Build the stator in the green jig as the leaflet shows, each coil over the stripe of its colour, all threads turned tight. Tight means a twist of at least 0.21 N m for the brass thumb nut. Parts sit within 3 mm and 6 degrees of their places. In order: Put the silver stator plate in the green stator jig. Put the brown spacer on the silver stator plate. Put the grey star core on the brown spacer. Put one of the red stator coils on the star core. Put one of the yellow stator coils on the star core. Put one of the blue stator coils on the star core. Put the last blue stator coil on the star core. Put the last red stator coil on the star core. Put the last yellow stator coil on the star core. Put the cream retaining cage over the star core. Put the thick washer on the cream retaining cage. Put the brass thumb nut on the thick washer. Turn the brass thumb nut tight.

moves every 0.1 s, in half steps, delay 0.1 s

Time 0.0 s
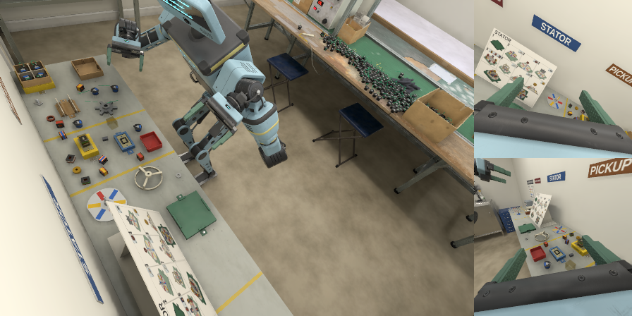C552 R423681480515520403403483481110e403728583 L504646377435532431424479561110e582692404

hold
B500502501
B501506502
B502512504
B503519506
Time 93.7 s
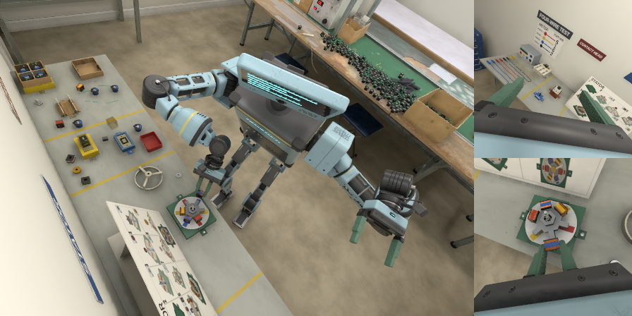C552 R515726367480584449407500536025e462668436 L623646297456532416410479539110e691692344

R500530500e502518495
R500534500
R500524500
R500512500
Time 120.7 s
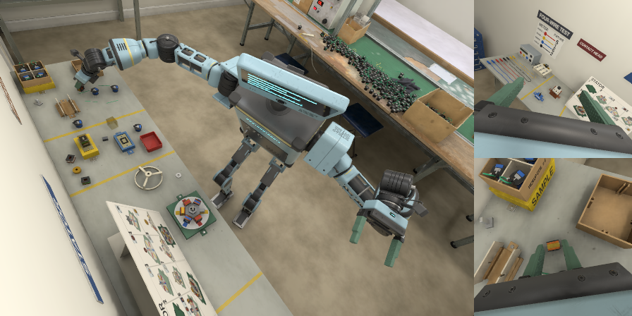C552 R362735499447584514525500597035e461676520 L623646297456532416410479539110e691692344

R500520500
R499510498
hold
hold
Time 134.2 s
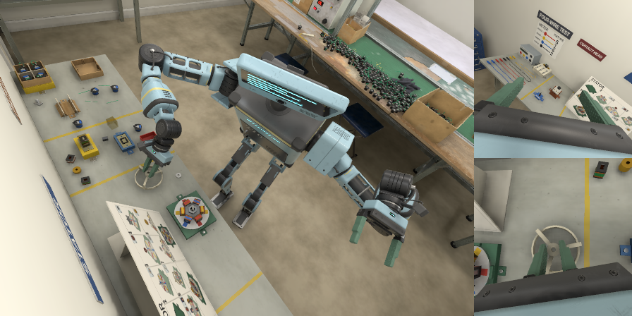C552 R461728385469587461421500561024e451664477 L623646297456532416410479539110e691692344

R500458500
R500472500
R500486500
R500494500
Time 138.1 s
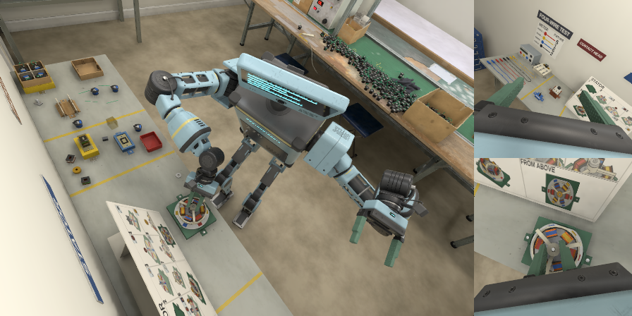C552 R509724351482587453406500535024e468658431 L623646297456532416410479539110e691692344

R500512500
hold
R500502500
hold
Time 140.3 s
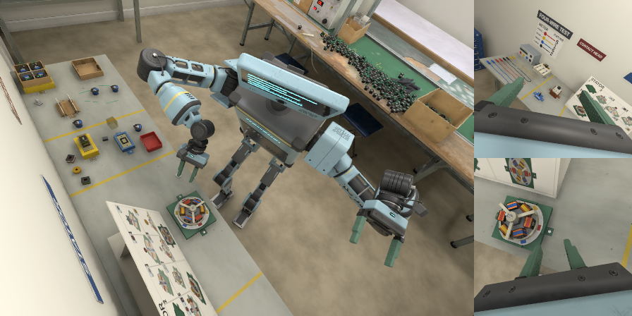C552 R497723383481587455408500539043e454657460 L623646297456532416410479539110e691692344

R476522539e490516544
R484516525
R490508514
R496504508
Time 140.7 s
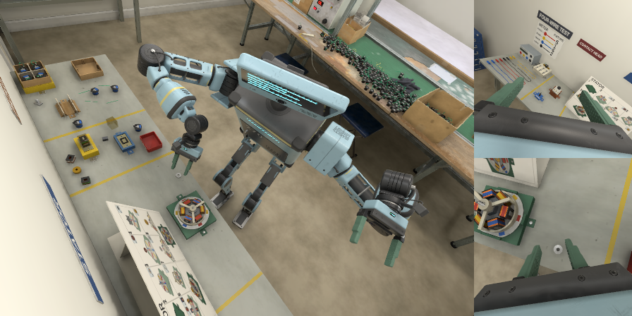C552 R491728392480587456408499540047e452661471 L623646297456532416410479539110e691692344

hold
hold
hold
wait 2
R499510498499500498492
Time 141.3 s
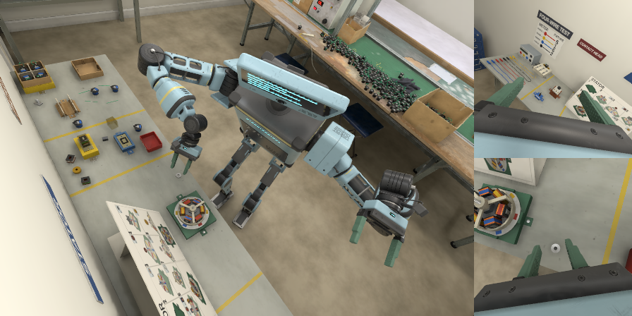C552 R491729393480587456408499540047e452662472 L623646297456532416410479539110e691692344

R499520498499500498485
R498532501
R500540500
R499540498
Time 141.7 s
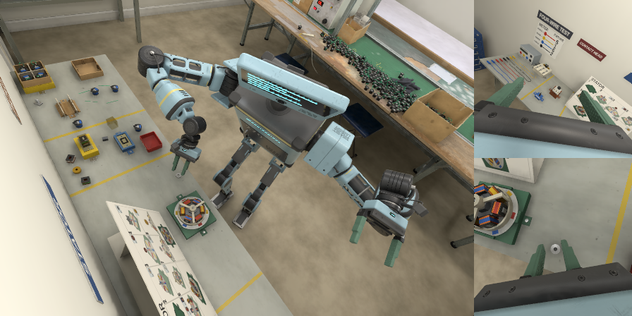C552 R491733393481588456408500540032e451664472 L623646297456532416410479539110e691692344

R499534498e500514489
R500522500
R500510500
hold
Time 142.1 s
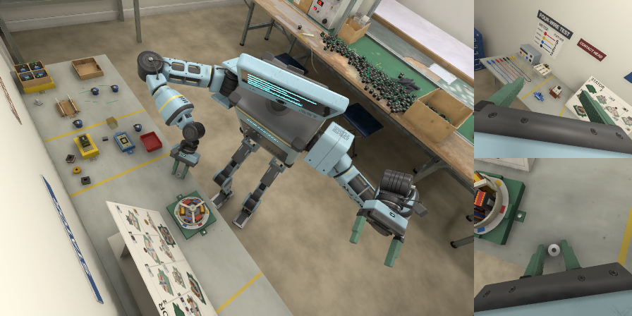C552 R490740392481587455408500540032e451668470 L623646297456533416410479539110e691692344

hold
R500502500502500499468
hold
hold
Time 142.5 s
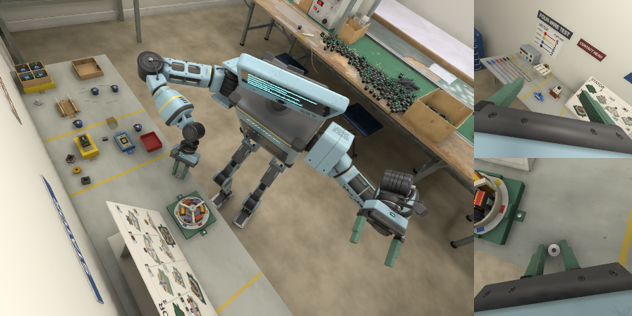C552 R490740392481588456408500540024e451668470 L623646297456532416410479539110e691692344

hold
R500500500
R500492500
R500478500
R500460500
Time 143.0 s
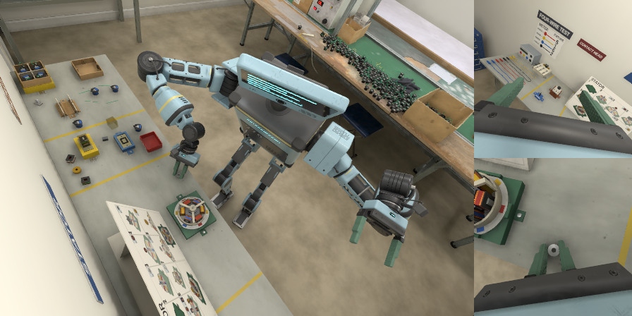C552 R490740393481588456408500540022e451668470 L623646297456532416410479539110e691692344

R501452502
R500458500
R500472500e502478506
R500486500
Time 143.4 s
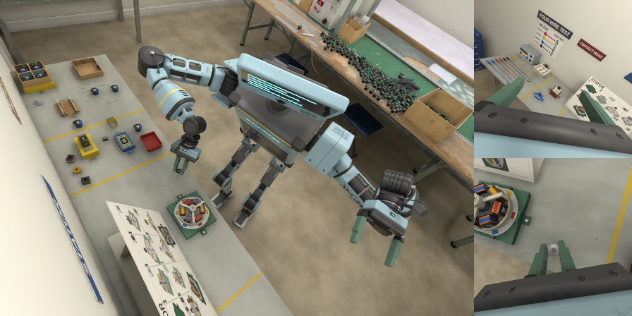C552 R491731393481588456408500540022e451663472 L623646297456532416410479539110e691692344

R500494500
hold
hold
R501488496
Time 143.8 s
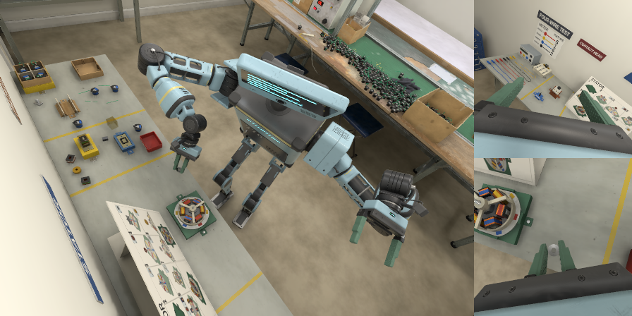C552 R491729393481588456408500540022e452661473 L623646297456532416410479539110e691692344

R505478485500498500500
R516472462500492500500
R526468437500488500500
R534468418500486500500e520472425
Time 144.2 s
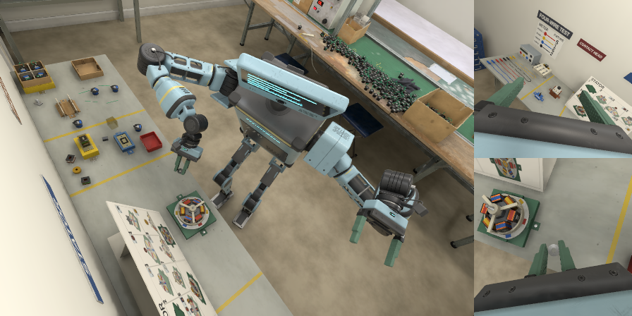C552 R493724387483588455407500536022e452659469 L623646297456532416410479539110e691692344

R541468409500484500500e527474416
R545470407498484501500e530478419
R544476410497484499500e535486421
R538486416497484499500e531494433
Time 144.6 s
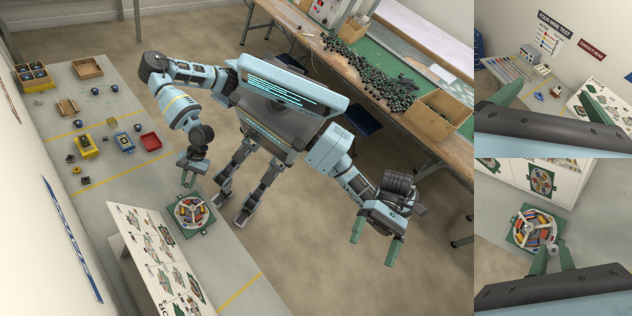C552 R502717367488588454403500525022e458654451 L623646297456533416410479539110e691692344

R532500429498486501500
R525508446498488501500
R518510462498492501500
R509506478500494500500
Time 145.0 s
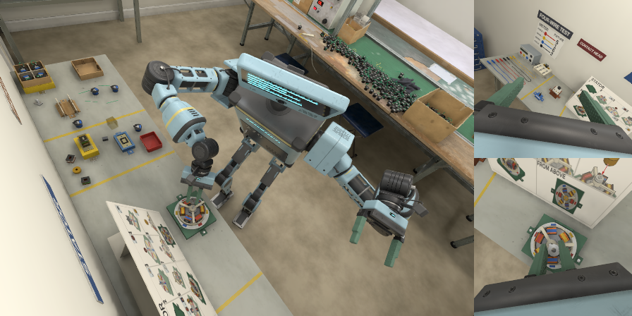C552 R508717352493587452401500515022e464654438 L623646297456533416410479539110e691692344

R504504488
hold
hold
hold
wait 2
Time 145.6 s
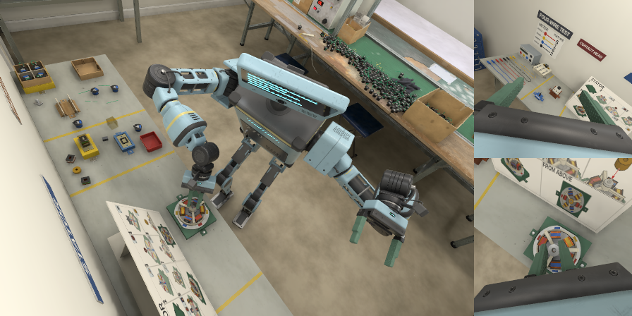C552 R509718350494587452401500513022e466655435 L623646297456532416410479539110e691692344

R501506502
R501510502
R501514502
R500516500
R500516500
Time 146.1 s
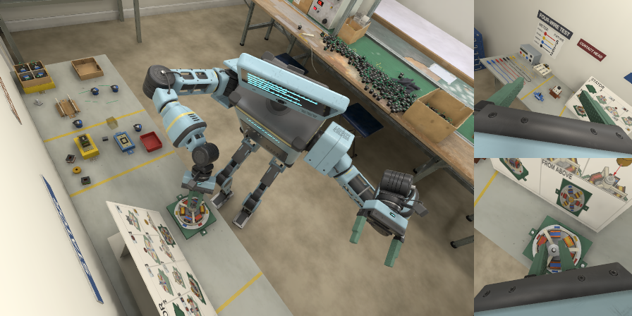C552 R509720350494587452401500513022e465656435 L623646297456532416410479539110e691692344

R500516500
R500514500
R500512500
R500508500
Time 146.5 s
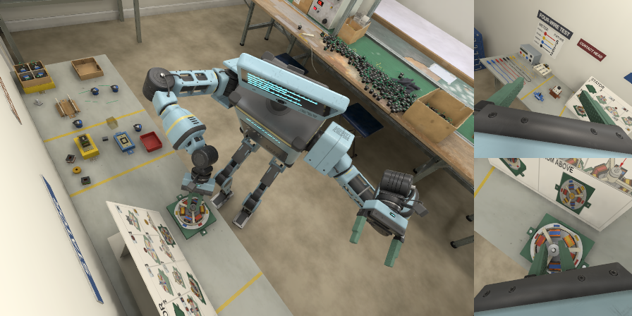C552 R509723350494587452401500513022e465658435 L623646297456532416410479539110e691692344

R500506500
hold
hold
R500500500
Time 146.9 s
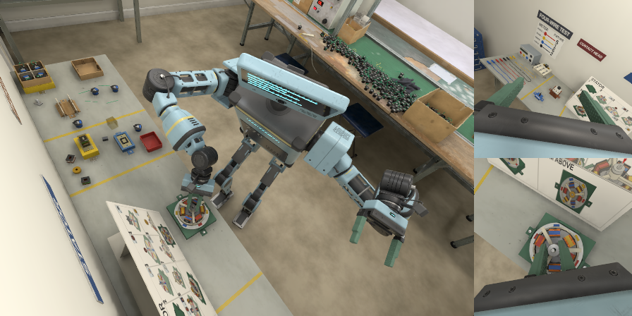C552 R509725350494587452401500513022e465659434 L623646297456532416410479539110e691692344

hold
hold
R500500500498500501510
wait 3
R500494500
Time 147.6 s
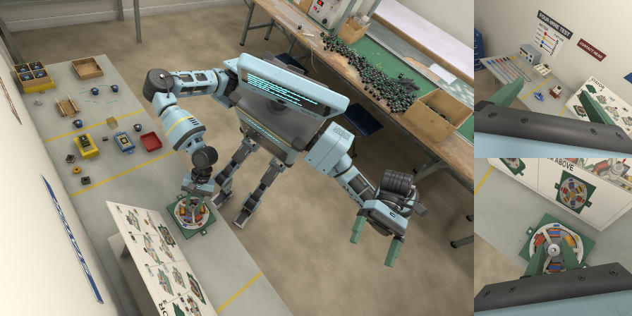C552 R509725350493587451401500513032e465659435 L623646297456532416410479539110e691692344

R500482500e501484504
R489468504502504499500e500474511
R469456509502510499500
R443460514502518499500
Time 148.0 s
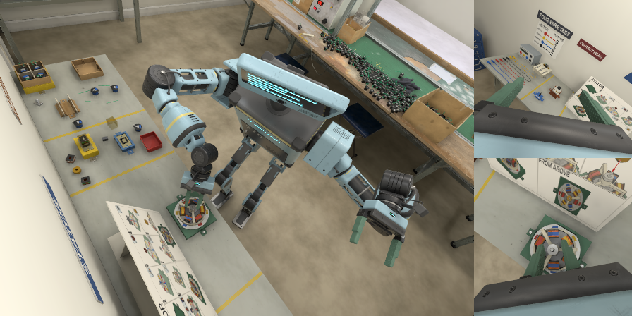C552 R507720351492587452401500515032e465656436 L623646297456532416410479539110e691692344

R419476523502526499500
R404490528502528499500
R400498530502526499500e475500554
R399500528500522500500e478498552
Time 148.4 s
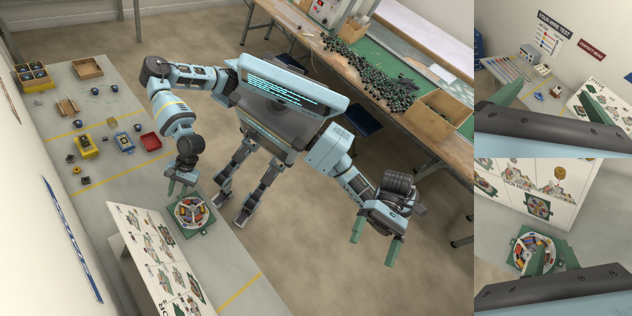C552 R489715356484588455406500534032e460654445 L623646297456532416410479539110e691692344

R402500529500520500500
R402502529500520500500
R400504530502520499500
R400504530503518501500
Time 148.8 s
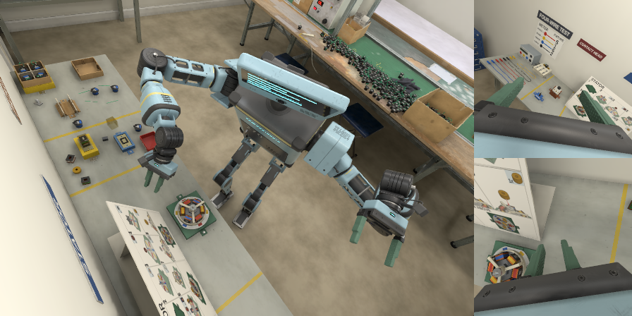C552 R467715363478588458412501548032e456655457 L623646297456532416410479539110e691692344

R402504529501518502500e489508540
R402506529500518500503e491508535
R402508529500518500500e492512531
R403512531500518500500e494512524
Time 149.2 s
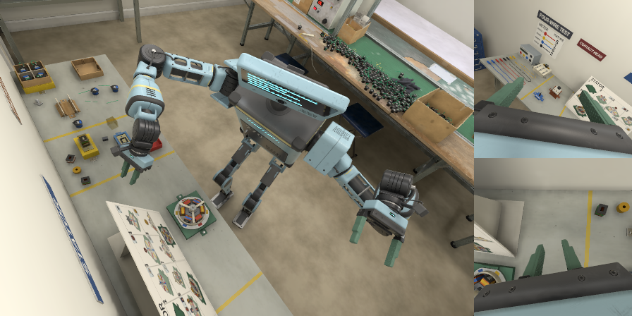C552 R445716370473589462420501560035e453658466 L623646297456532416410479539110e691692344

R402514529500518500500
R402516529500518500506
R405520530500520500500
R405524530501520502504
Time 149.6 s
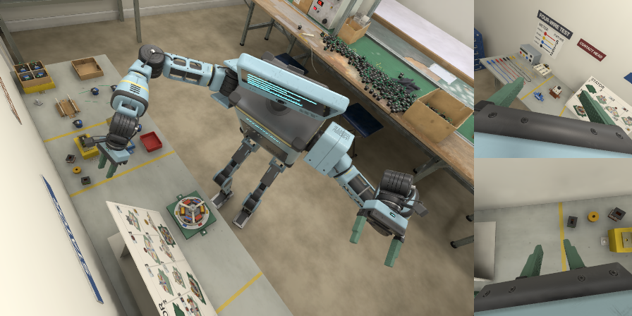C552 R423720377468589467429501570041e452661470 L623646297456532416410479539110e691692344

R406524528501518502500
R413524525500516500504e499514492
R425524523500516500500e500510487
R440520517500512500500e501508485
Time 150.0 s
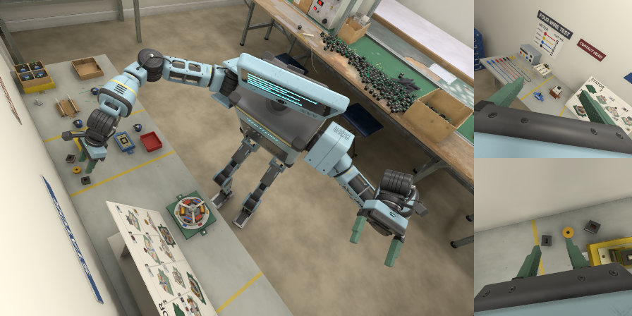C552 R403725383464589472439501579049e451665470 L623646297456532416410479539110e691692344

R458516513500508500500e500510489
R471510508501506502500
R485506505
R492500503500502500503
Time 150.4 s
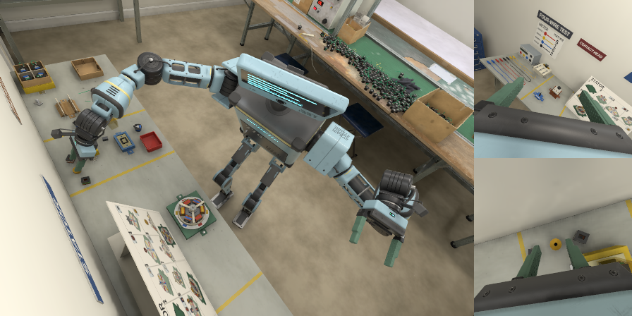C552 R395728386462589474444500583049e451667467 L623646297456532416410479539110e691692344

hold
hold
hold
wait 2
R499510498500498500493
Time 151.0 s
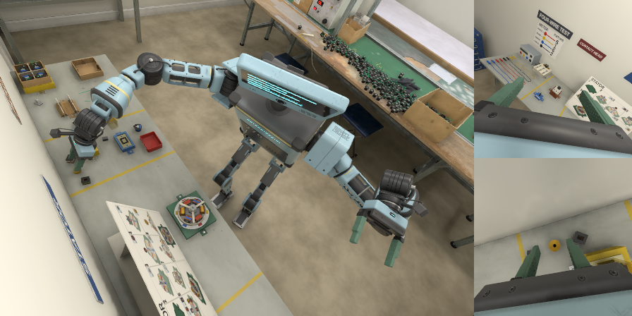C552 R394728386462589475445500583052e451668467 L623646297456532416410479539110e691692344

R499520498500496500486
R502532499500496500500
R502538499
R500538500500498500500
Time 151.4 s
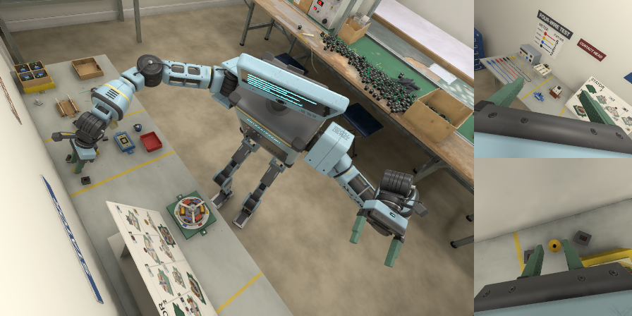C552 R394734386463589474443500582038e451670467 L623646297456532416410479539110e691692344

R500532500
R500520500
R500510500
hold
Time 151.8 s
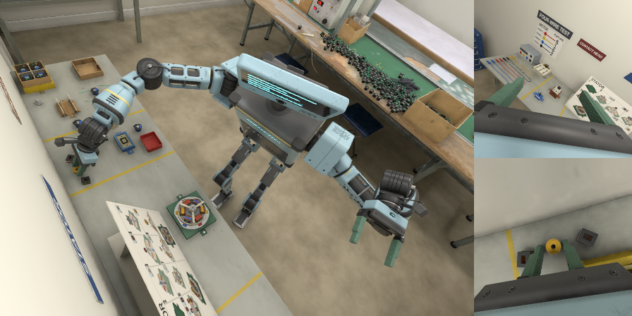C552 R394740386463589474442500582038e451673466 L623646297456532416410479539110e691692344

hold
R500500500500500500462
hold
hold
hold
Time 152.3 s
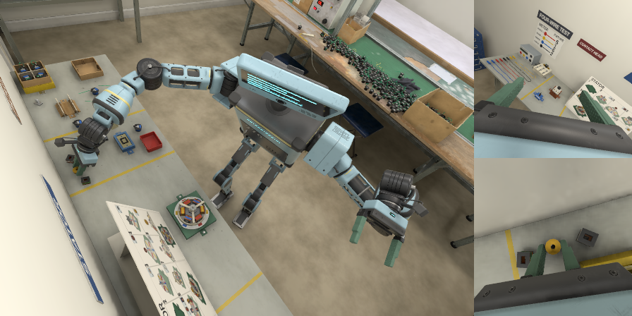C552 R394740386463589474442500582028e451673466 L623646297456532416410479539110e691692344

R500498500
R500488500
R500476500
R500460500
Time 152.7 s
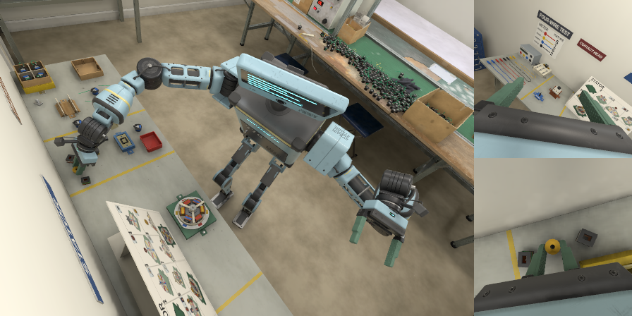C552 R394738386463589474442500582028e451672466 L623646297456532416410479539110e691692344

R500452500
R500458500
R500472500
R500484500
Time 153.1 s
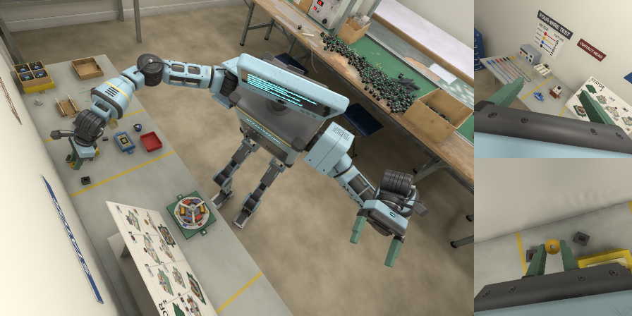C552 R394729386463589474442500581028e451669467 L623646297456532416410479539110e691692344

R500492500
hold
hold
R508490497
R519482495500498500500
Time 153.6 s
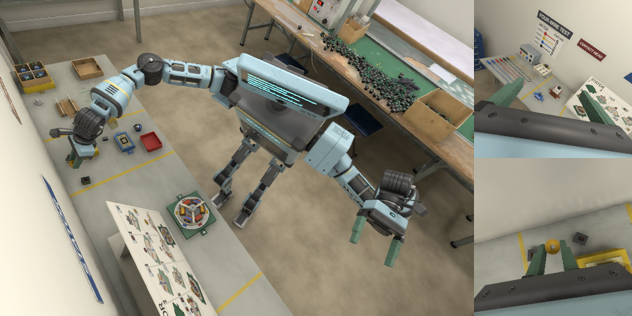C552 R394728386463589474442500581028e451668468 L623646297456532416410479539110e691692344

R545476488501496502500
R570476481501492502500e502472512
R589476476500490500500e503472514
R599478473500490500500
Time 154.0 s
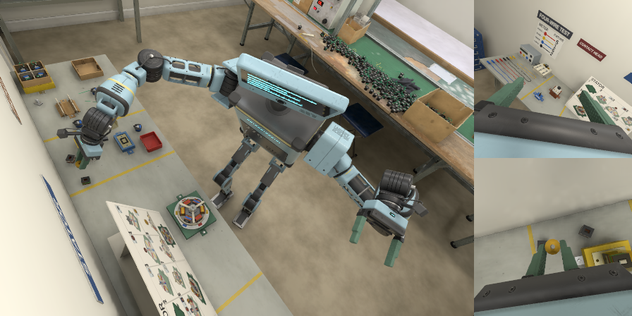C552 R404723383463589472439499580028e451664470 L623646297456532416410479539110e691692344

R601482472500490500500
R602482472500488500500
R602486472499488498500
R602484472499488498500e507478478
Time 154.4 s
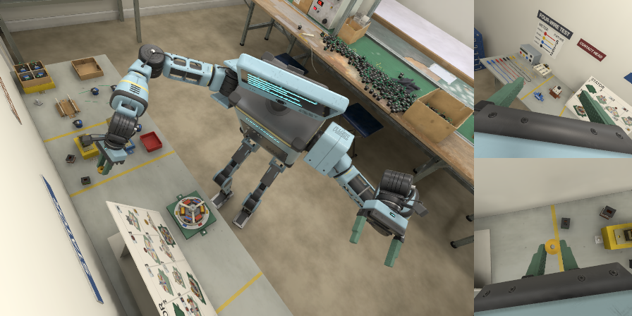C552 R426719377465588469433499574028e452661470 L623646297456532416410479539110e691692344

R604484471500486500500
R602484472500486500500
R603486473502486499500
R601484474502486499500
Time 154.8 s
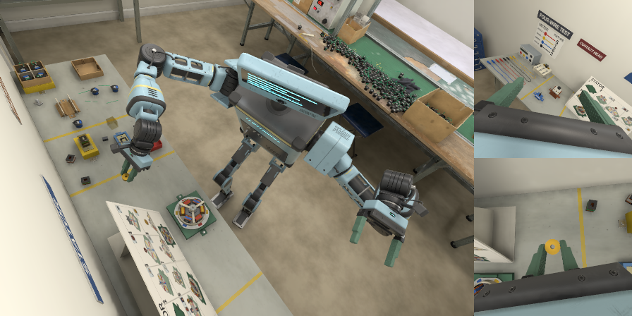C552 R449715370468588466426500567028e454657464 L623646297456532416410479539110e691692344

R602488472499486498500e518478455
R604490471499484498500
R602496472502484499500
R602500470502484499500
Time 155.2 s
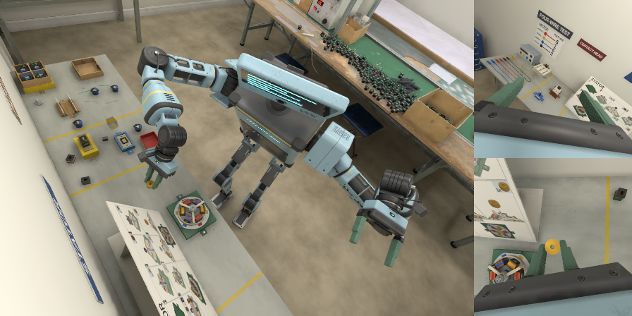C552 R472712364473589463419500559028e457653455 L623646297456533416410479539110e691692344

R604506469500484500500e529494439
R600510470498484501500e533492439
R590514472499484498500e532496446
R577516477499486498500
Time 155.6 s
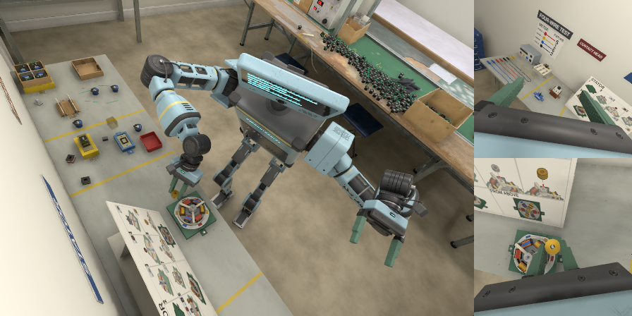C552 R494713357477589460412499548028e464651441 L623646297456532416410479539110e691692344

R557512482500490500500
R542508487498492501500
R524506491
R511504496500498500500
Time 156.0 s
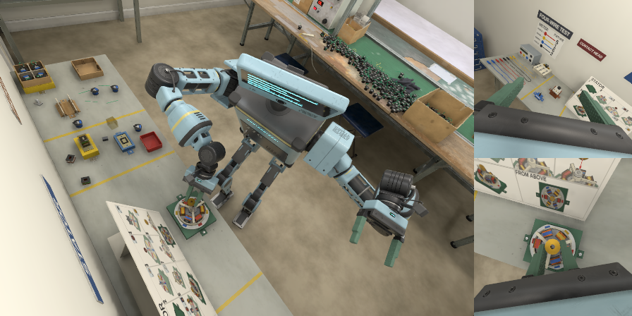C552 R508716352481589458409500541028e469652432 L623646297456533416410479539110e691692344

hold
hold
R500500500
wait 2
R500506500
R502512499499500498500
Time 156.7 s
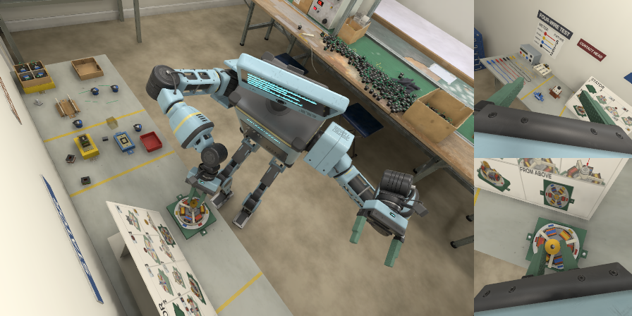C552 R509717352481589458408500540028e469652431 L623646297456532416410479539110e691692344

R502514499
R500514500
R500514500
R500512500
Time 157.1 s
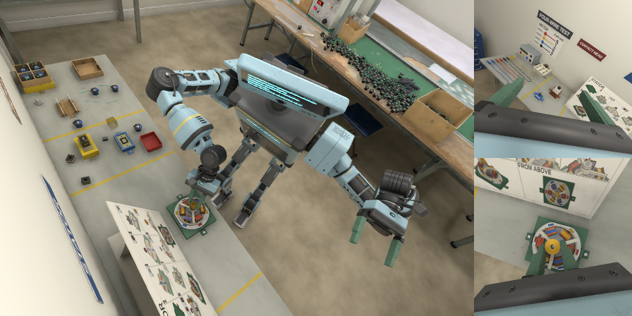C552 R509720352482589458408500540028e469654431 L623646297456532416410479539110e691692344

R500508500
R500506500
R500504500500504500500
R500504500500512500500
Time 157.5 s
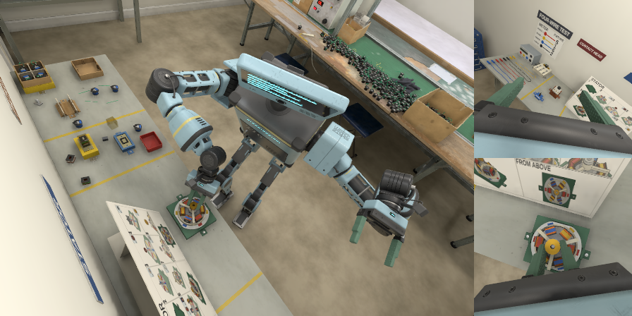C552 R509722352482589457408500540028e469655430 L623646297456532416410479539110e691692344

R500504500500524500500
R500502500500534500500e522492477
R500502500500540500500
R500502500500542500500
